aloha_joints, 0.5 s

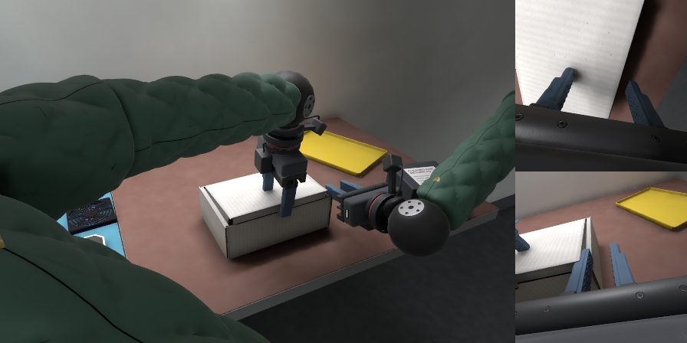R joints 104 19 -109 125 19 -98 112, 722 83 911, 97 -1 -23, -1 -100 1, 25. L joints 123 47 -119 112 103 -75 -32, 739 215 916, 13 -1 -99, -99 3 -13, 70. Torso joints 463. Base. Camera 218 493 1317, 79 -36 -50, -42 -91 0
[2.145, 0.813, -2.069, 1.955, 1.791, -1.304, -0.560, 0.64, 1.811, 0.332, -1.904, 2.174, 0.337, -1.714, 1.947, 0.23, 0.463, 0.000, 0.000, 0.000]

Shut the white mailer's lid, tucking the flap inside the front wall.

[2.125, 0.809, -2.080, 1.953, 1.787, -1.296, -0.560, 0.64, 1.810, 0.331, -1.904, 2.171, 0.353, -1.707, 1.937, 0.23, 0.462, 0.000, 0.000, 0.000]
